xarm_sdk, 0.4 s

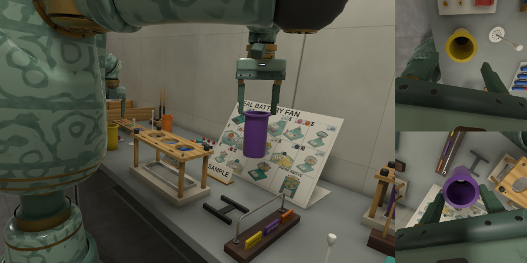R 419 -324 298, 3 -6 -100, -68 73 -6, 68. L 329 340 159, -1 0 -100, 97 -25 -1, 82. Base. Camera -97 -669 395, 66 71 -26, 74 -66 7
right.set_servo_cartesian([418.5, -323.9, 297.9, -176.4, -0.9, -137.1])
right.set_gripper_position(526)
left.set_servo_cartesian([328.6, 339.9, 158.7, -179.7, 0.3, 75.6])
left.set_gripper_position(637)
base.move(0.0, 0.0, 0.0)

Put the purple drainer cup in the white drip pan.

right.set_servo_cartesian([385.9, -227.1, 322.9, -175.7, -0.5, -146.3])
right.set_gripper_position(488)
left.set_servo_cartesian([329.7, 351.6, 149.3, -179.9, -0.1, 72.6])
base.move(0.1, 0.0, 0.0)
